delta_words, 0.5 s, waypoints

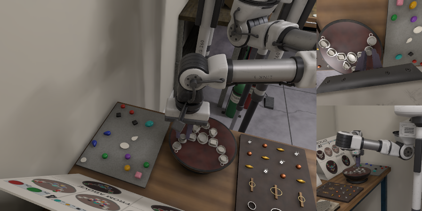R 78 491 372, -1 100 0, -99 -1 15, 17. Camera 590, 1 71 71, 100 -1 0

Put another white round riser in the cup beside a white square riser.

R right 1 down 7 tipaway 0 close 3
